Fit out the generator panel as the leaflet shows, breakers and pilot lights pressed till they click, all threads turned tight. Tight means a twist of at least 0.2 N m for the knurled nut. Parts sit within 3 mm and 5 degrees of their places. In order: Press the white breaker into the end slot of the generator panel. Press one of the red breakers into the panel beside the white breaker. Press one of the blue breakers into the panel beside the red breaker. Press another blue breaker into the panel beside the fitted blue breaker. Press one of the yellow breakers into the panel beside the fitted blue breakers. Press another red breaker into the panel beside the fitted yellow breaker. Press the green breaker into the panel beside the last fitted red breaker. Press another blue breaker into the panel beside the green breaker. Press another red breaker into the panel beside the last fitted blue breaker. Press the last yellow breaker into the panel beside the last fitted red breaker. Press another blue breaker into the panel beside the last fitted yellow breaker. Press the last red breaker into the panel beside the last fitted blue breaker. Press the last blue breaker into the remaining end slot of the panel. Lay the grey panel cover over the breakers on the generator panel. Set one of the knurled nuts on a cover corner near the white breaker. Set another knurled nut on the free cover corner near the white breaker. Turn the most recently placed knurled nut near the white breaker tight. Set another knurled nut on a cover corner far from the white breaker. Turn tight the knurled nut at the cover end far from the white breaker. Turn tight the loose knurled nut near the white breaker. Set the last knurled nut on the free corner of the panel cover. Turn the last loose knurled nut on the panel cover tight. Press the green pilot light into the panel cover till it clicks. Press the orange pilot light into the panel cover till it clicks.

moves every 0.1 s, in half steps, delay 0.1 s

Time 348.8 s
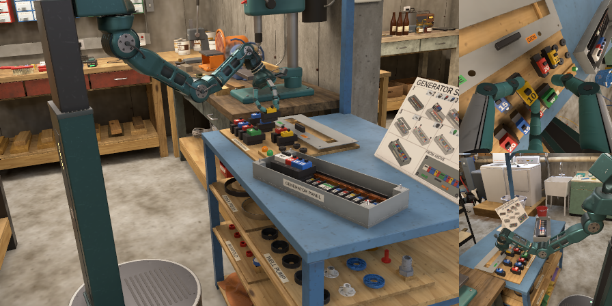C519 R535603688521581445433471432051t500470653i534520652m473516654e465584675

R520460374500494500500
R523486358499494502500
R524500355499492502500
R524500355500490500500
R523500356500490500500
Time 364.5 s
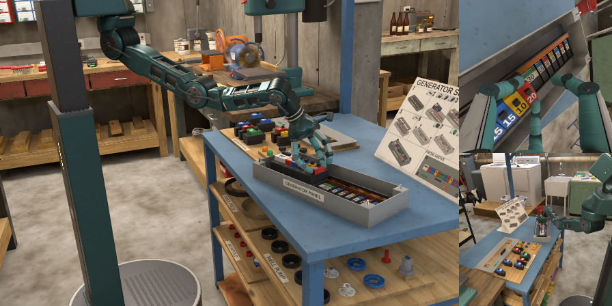C519 R559623557533581451455468417052t500468653i534520653m473516654e474574601

Rt500500502m502499500
Rt500501504m500500502
Rt500500503i501501500m499501501
Rt500498501i502501500m499501500
Rt500497500i503502500m498501500
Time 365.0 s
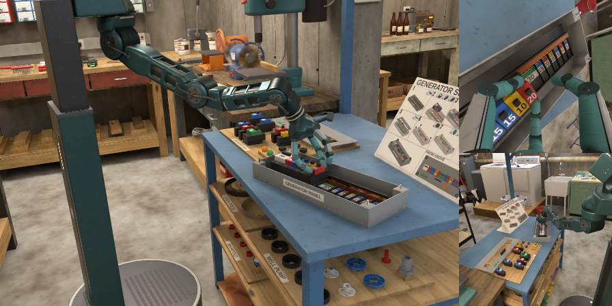C519 R559622558533581451455468417054t500468655i535520653m471517654e474573602

R500498500t500492499i506503500m495503499
R500474500t500487498i507504500m494503499
R499450504t500489498i504503500m496502499
R488440526499494498500t500498499i501500500
R471448552497490495500t500503500i498499500
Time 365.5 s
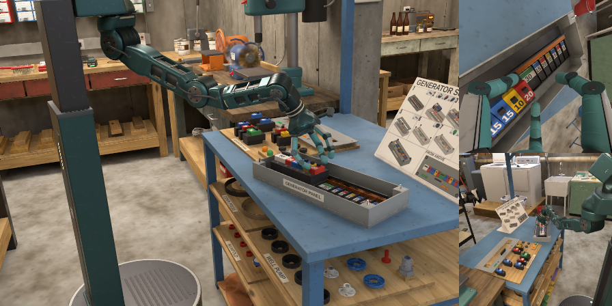C519 R559616558533581451455468416071t500456653i541524653m465520653e473575602

R459460571496486493500t500504500i497498500m501500500
R450476594497482491500t500503500i496498500
R441492611495476490500i496498500
R436500620495472490500i496498500
R436500625495468490500i496498500
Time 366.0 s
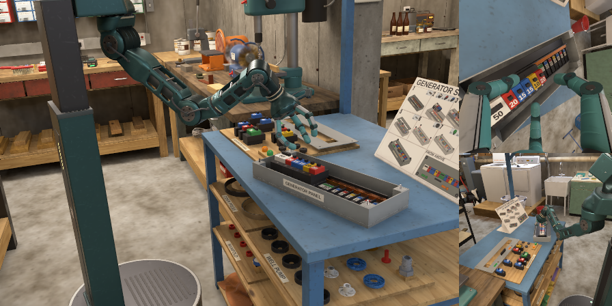C519 R547608581548575455467468411065t500460653i537521653m466520653e461596614

R437500629495466490500
R438500627495466490500
R440500628497464491500
R442500629497462491500
R444500629497462489500
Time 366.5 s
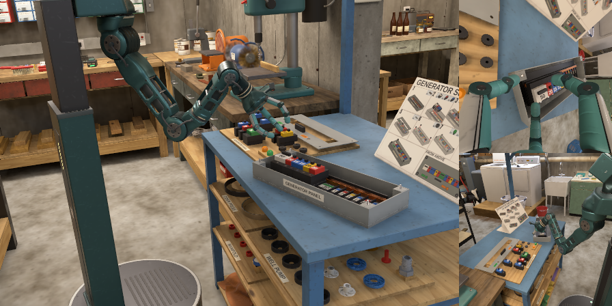C519 R531607614567568469492466406062t500460653i534520653m466520653e445610628

R444500629499462489500
R445498630501462490500
R445500630500462492500
R445500630502462494500
R445498630503464497500
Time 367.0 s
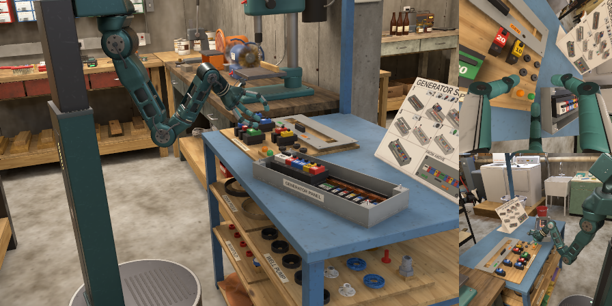C519 R517607648579561493520464409062t500460653i534520653m466520653e432616638

R448498628502466499500
R446498628502466499500
R444498627502466501500
R442498627503466503500
R437498625503468503500
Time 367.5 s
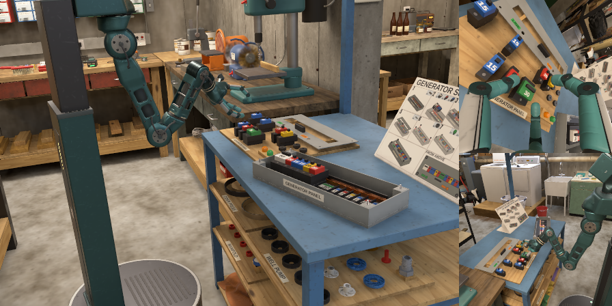C519 R503606682578560517546464418062t500460653i534520653m466520653e427617645

R430498619503468503500
R421498614501468502500
R415498608501470504500
R406498601501470504500
R398498594501470504500
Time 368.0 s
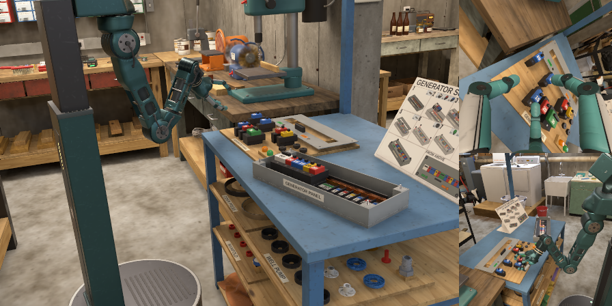C519 R482606712569562538567467433062t500460653i534520653m466520653e424617654

R393498589499470504500
R392498586499470504500
R390498585498470506500
R390496585496470505500
R391496584496470505500
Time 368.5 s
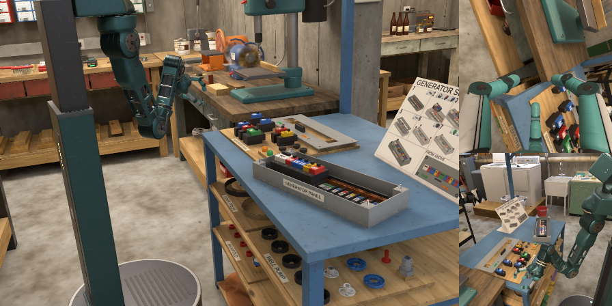C519 R454605736555565553583468453062t500460653i534520653m466520653e419615664

R396498581494472505500
R407504572490476505500
R424512558488482505500
R451522537486488504500
R474528517488492505500
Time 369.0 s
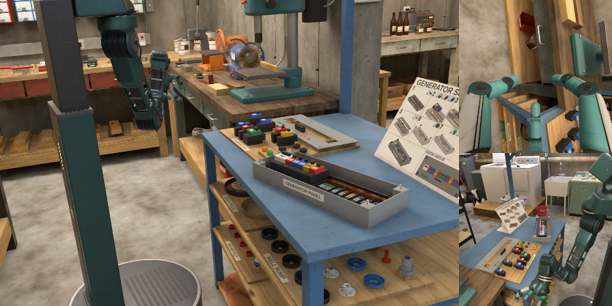C519 R430607754541571557591468474062t500460653i534520653m466520653e413611676

R491518503493494502500
R498506499498498501500
hold
hold
B500500499
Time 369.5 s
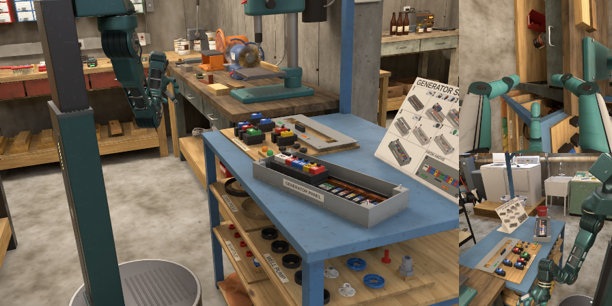C519 R427610755539574554592468478062t500460653i534520653m466520653e413610676

B500500494
B500500484
B500500472
R502500499 B500500460
B500500450
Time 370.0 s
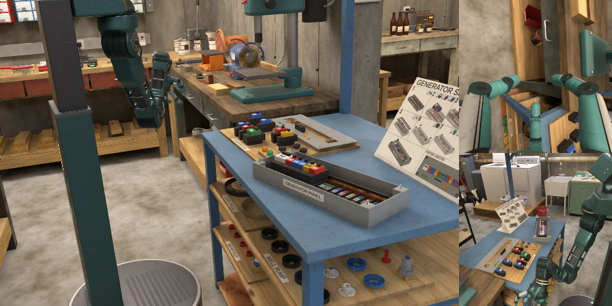C519 R437610752543574551590468471062t500460653i534520653m466520653e417610674

R502500499 B500500442
B500500435
B500500428
B500500422
R502500498 B500500419
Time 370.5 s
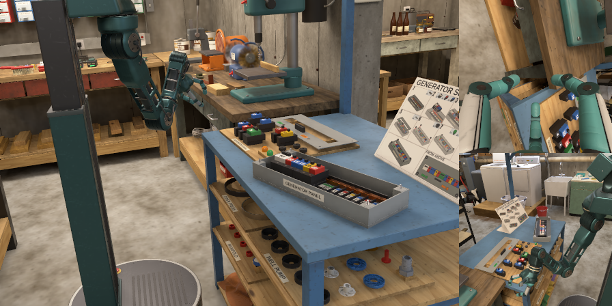C519 R465610737554574540581468450062t500460653i534520653m466520653e427610666

B500500418
B500500418
B500500419
B500500421
B500500426
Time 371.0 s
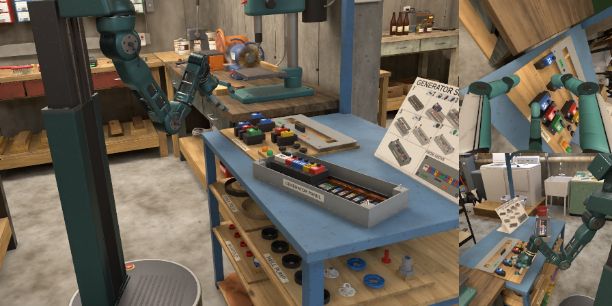C519 R494610709563575522563468429062t500460653i534520653m466520653e437610653

B500500433
B500500440
R499500503 B500500448
B500500458
B500500469
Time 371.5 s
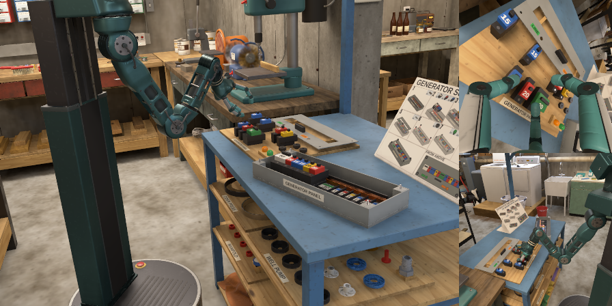C519 R508610686566575509547468417062t500460653i534520653m466520653e441610642

B500500480
B501500491
R499500503 B508500498
R499500503 B523500501
B537500501
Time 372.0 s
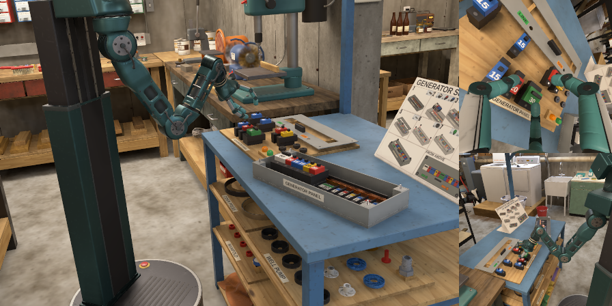C519 R513610681567574506543468416062t500460653i534520653m466520653e445610639

B544500500
B539500500
B525500500
hold
hold
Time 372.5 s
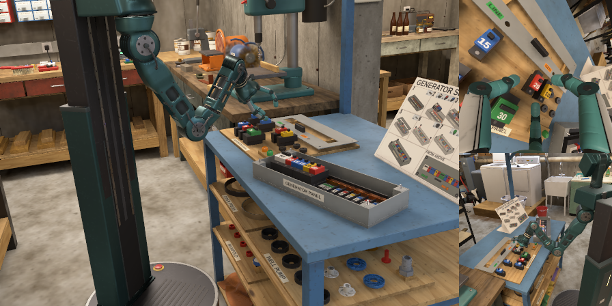C519 R530611674566575507544469416062t500460653i534520653m466520653e460610634

hold
hold
hold
hold
hold
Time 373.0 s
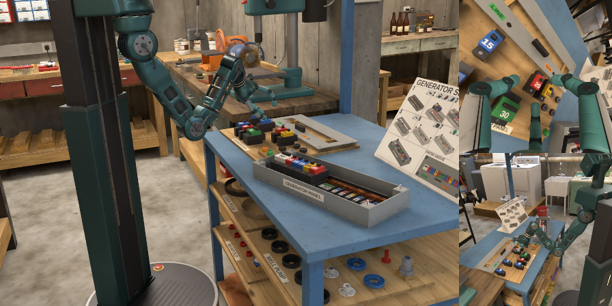C519 R529610675566575506544469416062t500460653i534520653m466520653e459610634

hold
hold
hold
hold
hold
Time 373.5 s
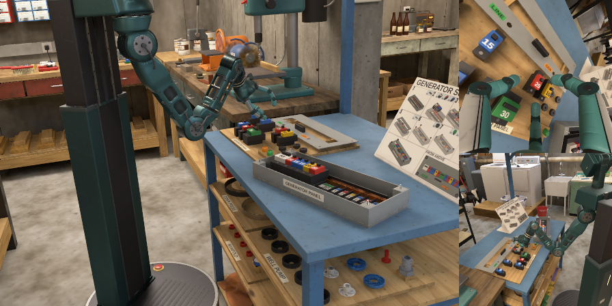C519 R528610675566575506544468416062t500460653i534520653m466520653e459610634

hold
R493502497500514504500
R487506491499532510500
R484508489501554516500
R481508488503570520500
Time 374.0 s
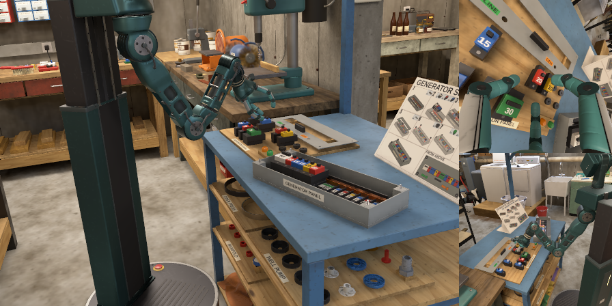C519 R526611673561579493527471408062t500460653i534520653m466520653e459610636

R481506488507580522500
R482506486509584522500
R483508485513584520500
R483510485516580518500
R482508486516570514500
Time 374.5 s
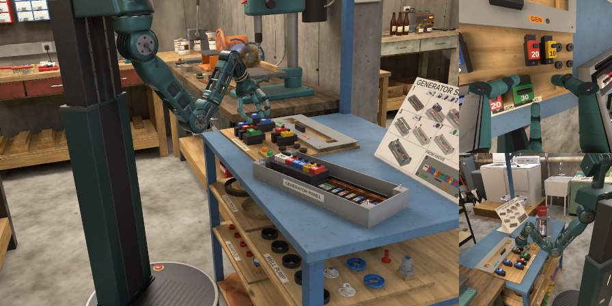C519 R520614668528590467462479410062t500460653i534520653m466520653e462606643

R484506486514558510500
R486506490509542506500
R489504490507528503500
R494502494504514502500
R498500497
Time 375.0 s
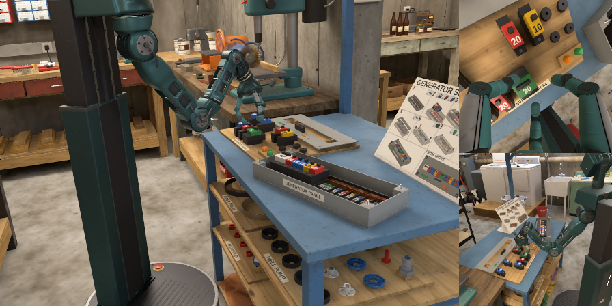C519 R517615666511594468434483427062t500460653i534520653m466520653e463606643

hold
hold
R500512500
R500526500499498498500
R499538498
R499544498
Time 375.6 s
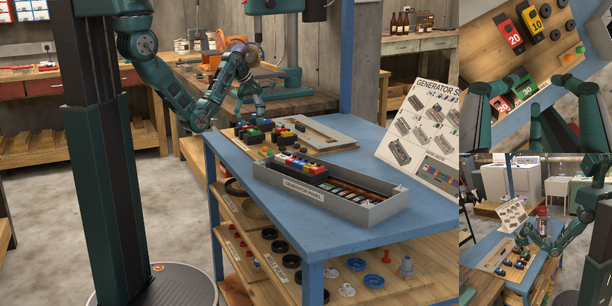C519 R517619666512594467434483426062t500460653i534520653m466520653e460607641

R500536500
R500524500
R500512500
hold
hold
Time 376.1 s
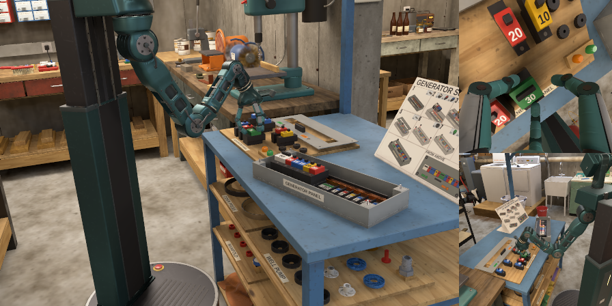C519 R517626665512594467435483426062t500460653i534520653m466520653e458609639

hold
Rt500510500m509495500
Rm513493499
hold
Rt500506499m505497499
Rt500509498m506497498
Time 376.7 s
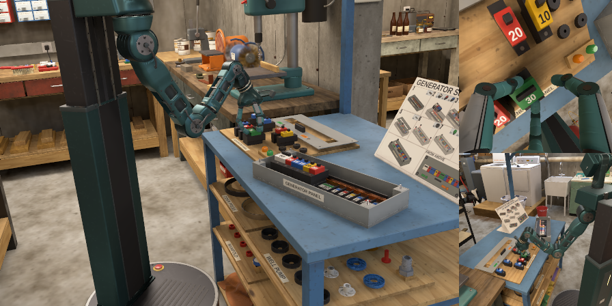C519 R517626666512594467435483426052t500467653i534520653m473515653e458609639

Rt500512497m507496498
Rt500513496m508495497
Rt500514495m510494496
Rt500514494m511493495
Rt500514494m513493495
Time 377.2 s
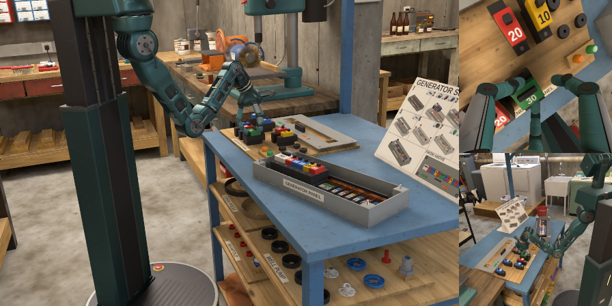C519 R517626665512594467435483426050t500471652i534520653m472516653e458609639

hold
hold
R498472501502500496500
R498438501505500492500
R500398500513500475500
